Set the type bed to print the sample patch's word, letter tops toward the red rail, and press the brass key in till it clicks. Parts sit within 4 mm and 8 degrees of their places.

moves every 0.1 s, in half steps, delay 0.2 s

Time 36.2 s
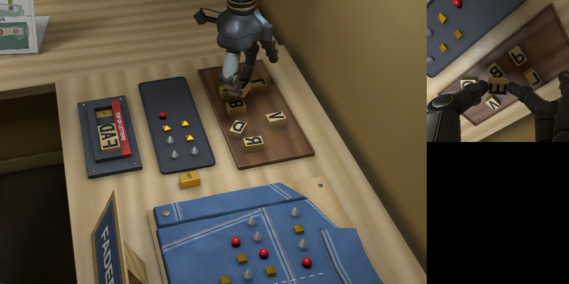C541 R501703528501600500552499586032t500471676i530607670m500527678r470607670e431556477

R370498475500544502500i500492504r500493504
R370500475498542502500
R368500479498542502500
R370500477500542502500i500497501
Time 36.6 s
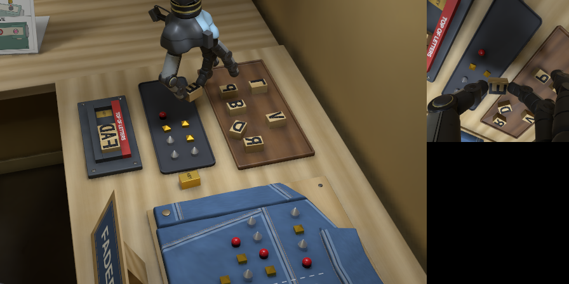C541 R474702523501600500576499565032t500471676i530598675m500527678r470599675e416542480

R374502477500542502500
R376506479498542502500
R384516481498538502500
R400526481500532502500
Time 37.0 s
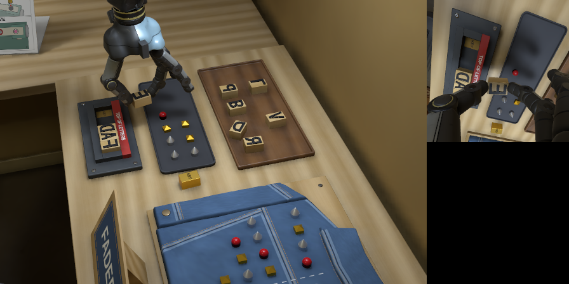C541 R448702519501600500592499539032t500471676i530595676m500527678r470599675e401534483

R440536488500520502500
R478540496
R500532500
R502516500
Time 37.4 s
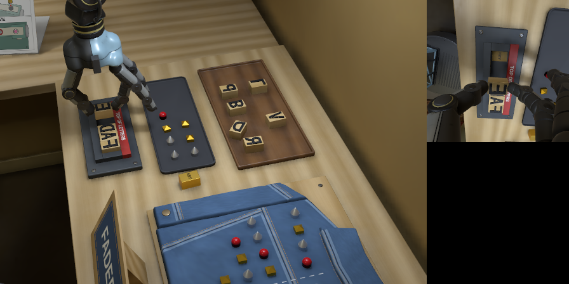C541 R434709516501600500597499524032t500471676i530595676m500527678r470598675e398534488

hold
hold
hold
R502502498
R502506498
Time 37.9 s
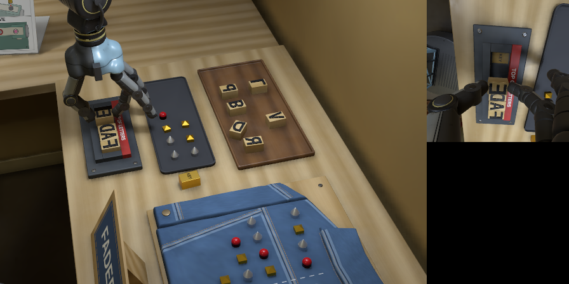C541 R434711516500600500597500525032t500471676i530595676m500527678r470598675e399535489

R502508498
R502508500
R500508500
R500508500
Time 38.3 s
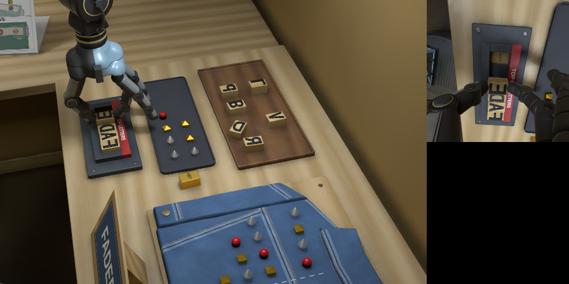C541 R435713516500600500597500525032t500471676i530595676m500527678r470598675e401536489

R500506496
R500504494
hold
hold
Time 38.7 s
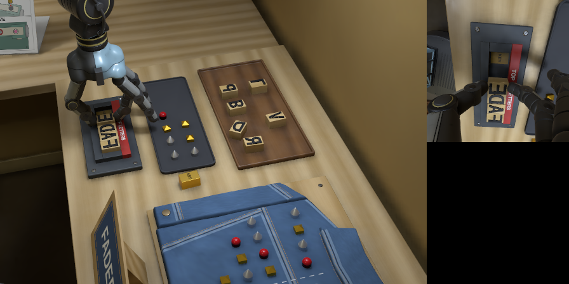C541 R435714516500600500597500525032t500471676i530595676m500527678r470598675e402537490

R500500500
hold
Rt500508498m500486496r500499500
R500500500500498500500t500503499m500495499
Rt500499500m500501500r500501500
Rr500501500
Rt500499500m500501500
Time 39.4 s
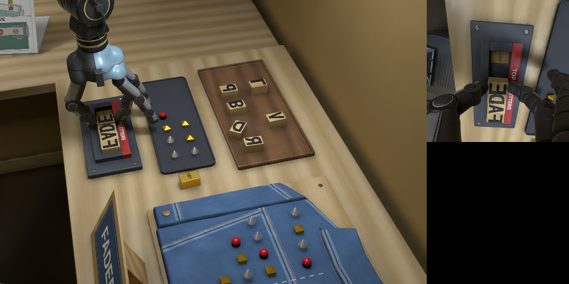C541 R435714516500600500597500526034t500470676i530595676m500527678r470597675e402537490

Rm500501500
R500500500500502500500t500497500m500503500
Rt500493500i500510495m500507500r500508495
Ri500519489m500508500r500514491
Rt500497500i500520488m500507500r500516490
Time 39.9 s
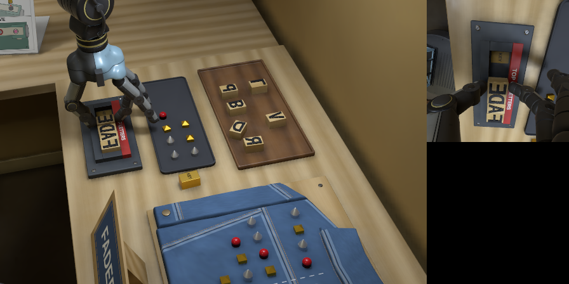C541 R435714516500600500597500525039t500468676i530595676m500530678r470599675e402537490

R500492498i500518488r500516489
R504472498500498500500i500511492r500512490
R520452498500492500500i500507494m500499500r500508493
R554446496500480500500m500497500r500505496
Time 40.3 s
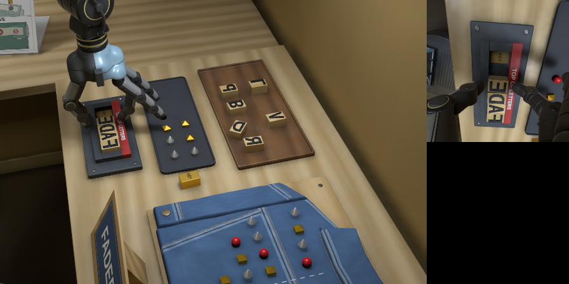C541 R435713515500600500597500525051t500463676i530619662m500537678r470618663e400536488

R588454495500468500500i500503497r500503497
R612470491500460502500r500504496
R620482491500456502500i500501499
R622494491500456500500
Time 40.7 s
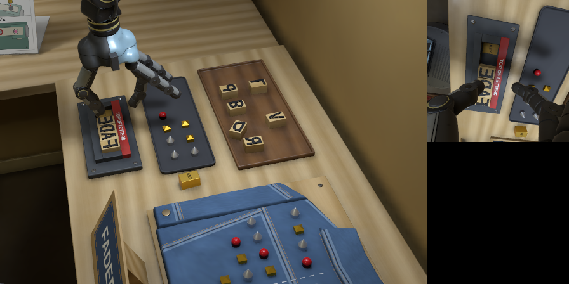C541 R448703515501600500591500541049t500463676i530624657m500535678r470622659e403534479

R622498491500456498500
R622500491502456498500
R622502491502456500500
R620504491502456500500
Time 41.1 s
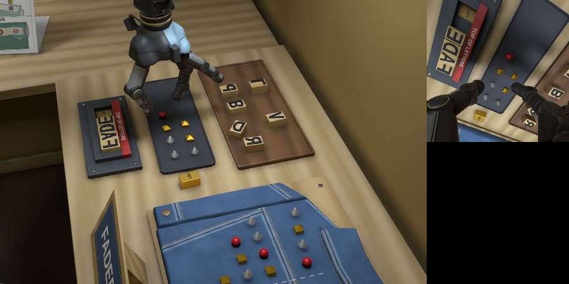C541 R473702513500600499574501568048t500463676i530624657m500535678r470625657e417541472

R614508491500458498500
R606516491500462498500
R584526493500470498500
R546536498502484498500
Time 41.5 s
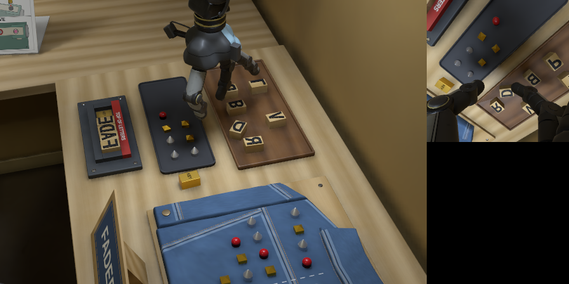C541 R497703510499600499549501587048t500463676i530624657m500535678r470625657e432552466

R512534500
R498522502
R498512500
hold
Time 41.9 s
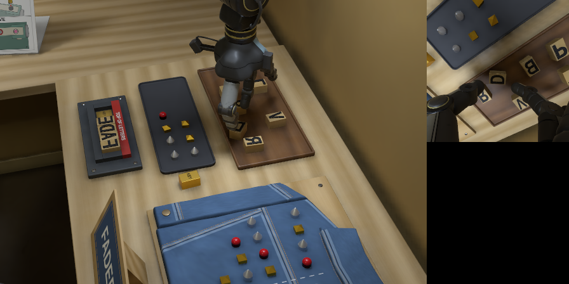C541 R506709510499600500540500592048t500463676i530624657m500535678r470625657e437559466

hold
hold
R498514500500498500500
R498528500
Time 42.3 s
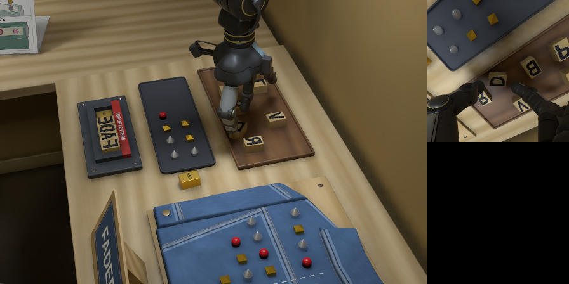C541 R506710510500600500540500592048t500463676i530624657m500535678r470625657e437559466

R498534500500498500500
R500528500
R498518500
hold
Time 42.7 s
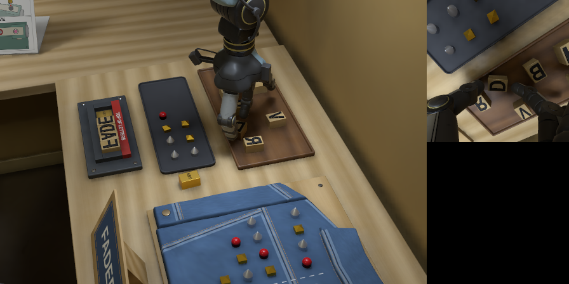C541 R505716510500600500539500592048t500463676i530624657m500535678r470625657e440562467

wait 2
Rt500502500m500498500
R500498500500498500500t500505500m500495500
Rt500505500m500495500
R500500500500500500500t500505500m500495500
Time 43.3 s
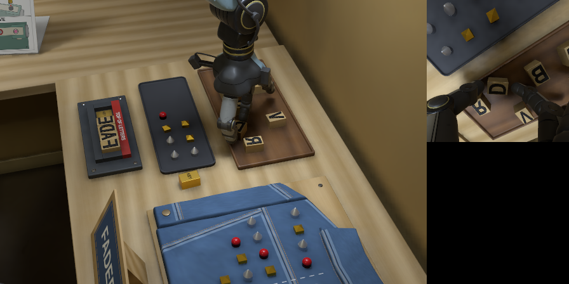C541 R505717510500600500539500592046t500464676i530624657m500534678r470625657e440562467

R500500500500502500500t500505500m500495500
Rt500505500m500495500
Rt500501500m500499500
R500496498t500504499i500498502m500493498r500498502
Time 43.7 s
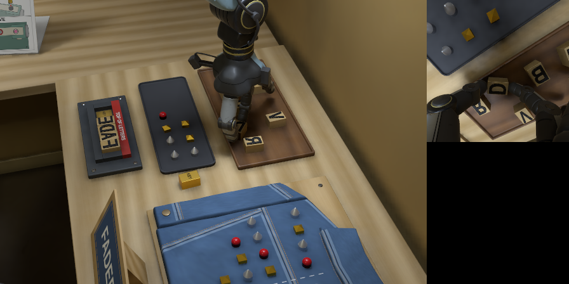C541 R505717510500600500539500592036t500469676i530624657m500528678r470625657e440562467

R500478498t500509497i500494505m500486495r500493506
R494454500500502500500t500512496i500493506m500482494r500493506
R468438506500512500500i500492506r500492506
R436436512500522500500t500512496i500492506m500482494r500492506
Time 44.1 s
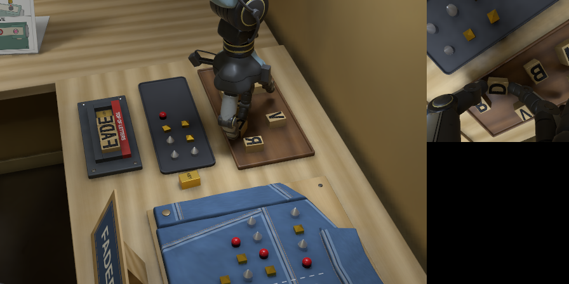C541 R505713510500600500539500592033t500471676i530620661m500527678r470620661e438560466

R402450519500534500500i500492506r500492506
R380468521498544500500t500511497i500492505r500492505
R370486521498548502500i500492505r500492505
R368494523500548502500i500492505r500492505
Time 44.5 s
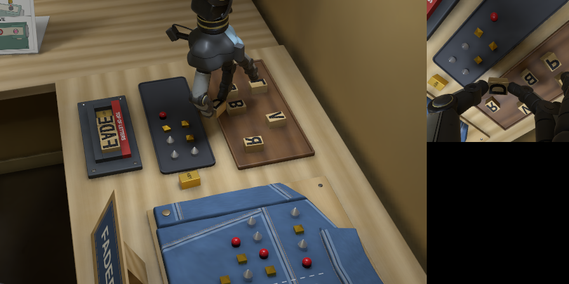C541 R487702513501600500559499581032t500471675i530610668m500527678r470610668e424546470

R368498521500548502500i500492505r500492505
R368500521498548502500i500492504r500492504
R370502523498546502500i500493503
R374506523500544502500i500495502r500496502
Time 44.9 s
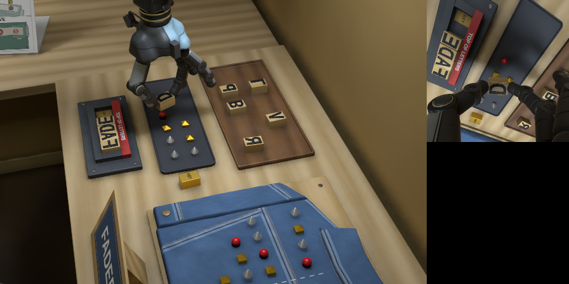C541 R460702518501600500583499555032t500471675i530600674m500527678r470600674e408537479

R382516519500542502500i500497502r500496501
R398526515500538502500
R438538512500522500500
R478542504500508500500
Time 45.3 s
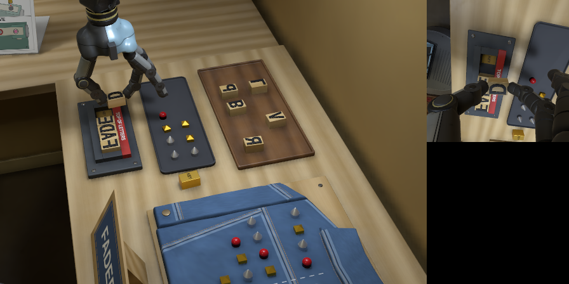C541 R435705522500600500596500528032t500471675i530596676m500527678r470594676e396533487

R500532500
R502516500
hold
hold
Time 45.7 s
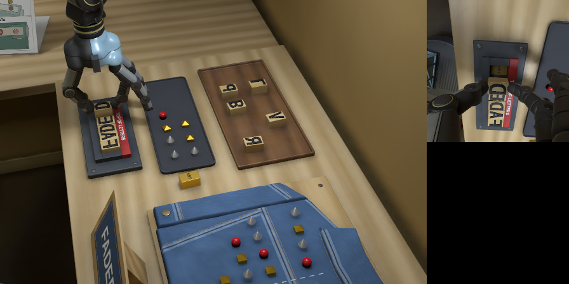C541 R433711523500600500597500524032t500471675i530595677m500527678r470594676e398536492

hold
R502502498
R502506496
R502508496
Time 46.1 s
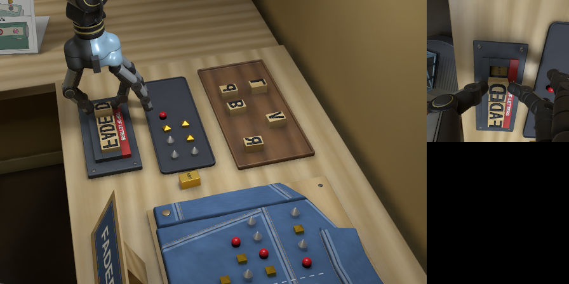C541 R433711523500600500597500524032t500471675i530595677m500527678r470594676e398536492

R500508498
R500508500
R500508500
R500506498
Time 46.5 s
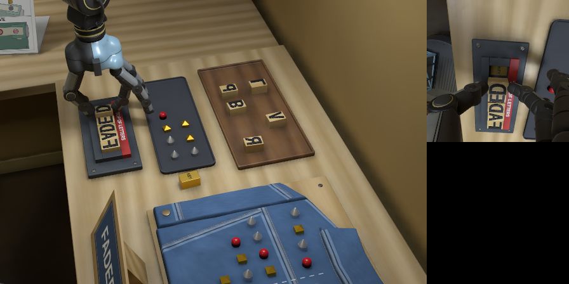C541 R433713523500600500597500524032t500471675i530595677m500527678r470594676e400537493

R502504496
R502502496
hold
hold
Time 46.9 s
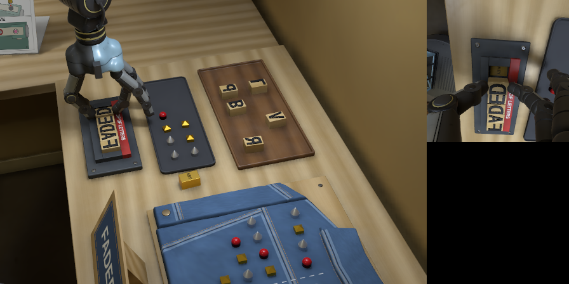C541 R433714522500600500597500524032t500471675i530595677m500527678r470594676e401538493

hold
R500500498500498500500t500509498m500486496
Rt500503499m500495499
Rt500499500m500501500
hold
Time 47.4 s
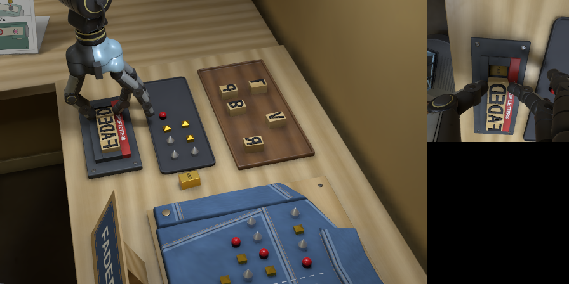C541 R433714522500600500597500525033t500471676i530595677m500527678r470594676e401538493

R500500500500502500500t500499500
Rt500499500m500501500
Rt500497500i500504498m500503500r500504498
Rt500494500i500512493m500506500r500512494
Rt500494500i500517490m500507500r500516492
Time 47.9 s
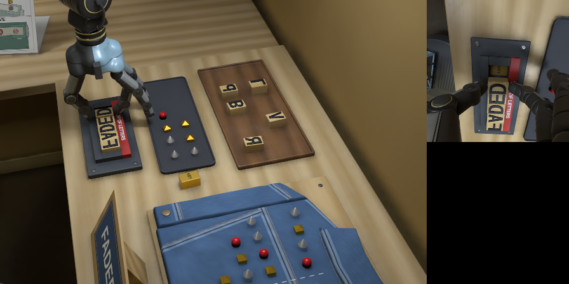C541 R433714522500600500597500524037t500469676i530595677m500529678r470594676e401538493

R500488500t500496500i500521487m500506500r500520488
R502468498i500517488m500504500
R516452482500498500500i500511491m500501500r500512492
R540448456m500498500r500508494
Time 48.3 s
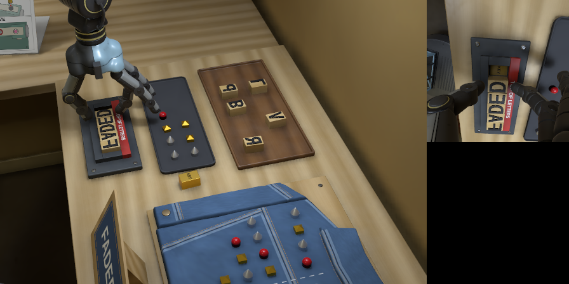C541 R433713522500600500597500524049t500463676i530616664m500536678r470613666e399536491

R566456434i500503497r500506495
R579470423500498502500
R583484417500496502500i500503497
R585494415500496500500i500503497
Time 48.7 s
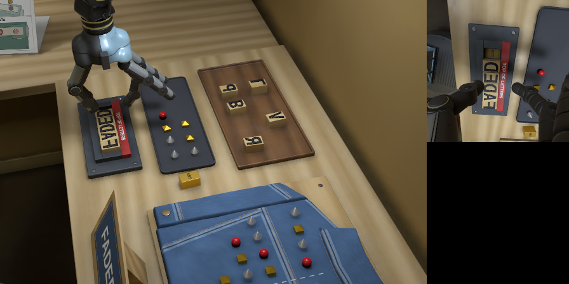C541 R443703512500600500597500525049t500463676i530618663m500535678r470623658e400532479

R587498413
R583500415498496500500
R583502417
R581506421500496498500i500506495
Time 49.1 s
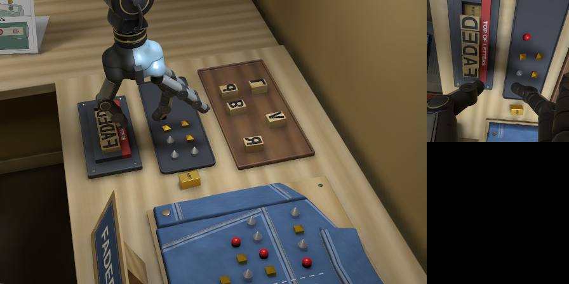C541 R460702494500600500596500528048t500463676i530616665m500535678r470624657e408533467

R575516424
R564528434500498498500
R546536454i500505496
R522540478i500505496
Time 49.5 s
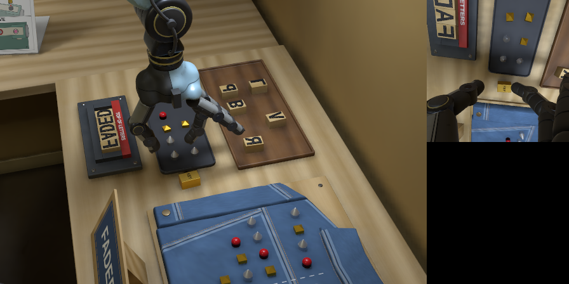C541 R476704478500600500595500530048t500463676i530618663m500535678r470624657e418538458

R504532494i500505496
R498520500i500504496
R500508502
Ri500503497
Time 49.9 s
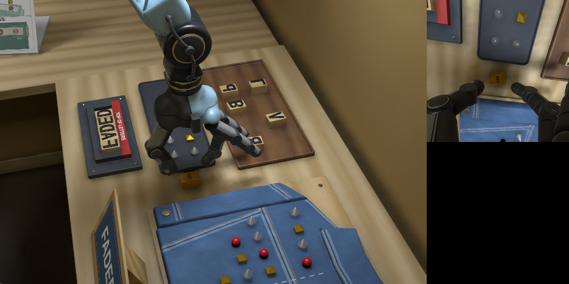C541 R480711474500600500595500531048t500463676i530623659m500535678r470624657e423543458

hold
Ri500505496
hold
R498508500i500502498
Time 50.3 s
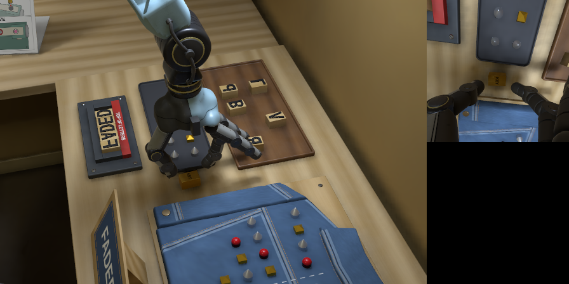C541 R480712474500600500595500531048t500463676i530622659m500535678r470624657e423543458

R498522500500498500500
R498530500
R498532500
R500522500
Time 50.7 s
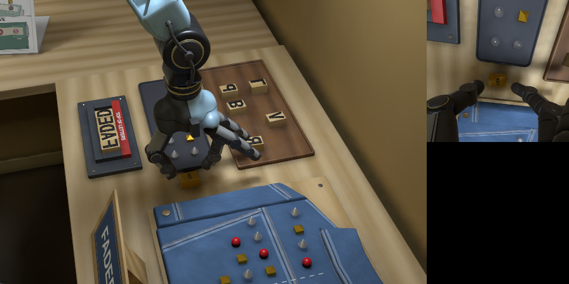C541 R480715474500600500595500531048t500463676i530625657m500535678r470624657e426545459

R500512500
hold
hold
hold
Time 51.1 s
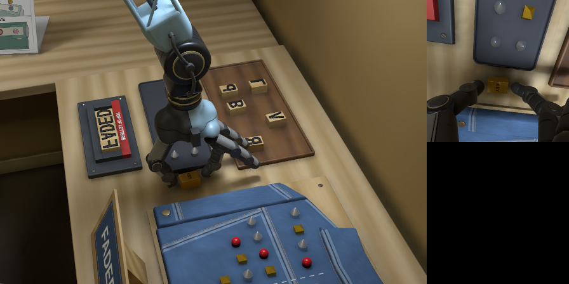C541 R480719474500600500595500531048t500463676i530625657m500535678r470624657e428547459

Rt500503500m500497500
R500500500500498500500t500505500m500495500
hold
R500500500500500500500t500505500m500495500
R500498500500502500500t500505500m500496500
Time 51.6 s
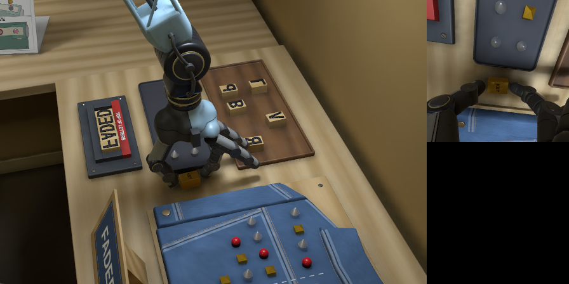C541 R480719474500600500595500532041t500467676i530625657m500531678r470624657e428547459

Rt500505500m500496500
Rt500501500m500499500
R500496500t500504499i500498502m500493498r500498502
R500478500t500508498i500493506m500486496r500493506
R496454504t500511496m500482494r500493506
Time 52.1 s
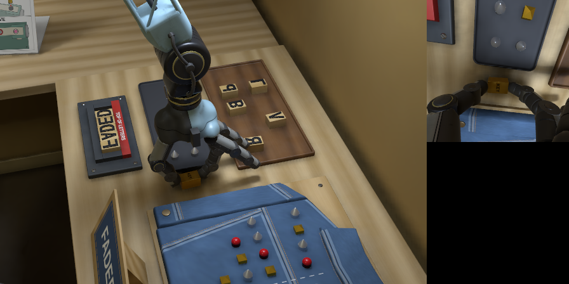C541 R480718474500600500595500531036t500470676i530625657m500528678r470624657e428547459

R478434522t500511496i500492506r500492506
R458428546500502500500t500513496i500492506m500482494r500492506
R436442574i500492506r500492506
R419462589500504502500t500512497i500492505r500492505
